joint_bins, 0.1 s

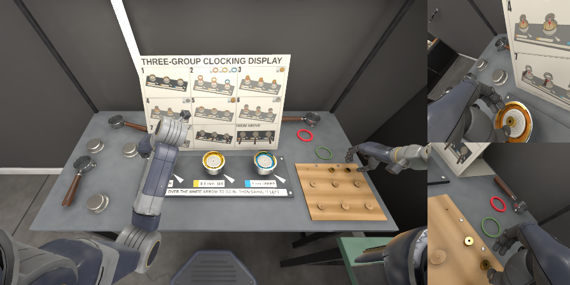R joints 85 56 -68 61 81 -67 -57, 455 -542 56, 0 0 -100, 94 34 0, 30, tips 15 24 124, 23 69 125, 6 69 125, -10 40 66, -22 39 59. L joints -14 21 -5 99 -37 -108 64, 473 201 98, 0 0 -100, -47 -88 0, 28, tips 16 -25 124, 24 -68 125, 6 -69 125, -10 -40 65, -21 -39 59. Torso joints 664. Base. Head 0 53. Camera 107 -2 659, 60 0 -80, 0 -100 0

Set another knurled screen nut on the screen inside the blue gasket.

128 128 128 128 128 128 128 79 128 128 128 128 128 128 128 128 128 128 128 128 128 128 128 127 129 128 127 127 127 130 68 127 131 129 128 128 128 128 126 129 128 128 129 128 128 128 128 128 128 128 128 128
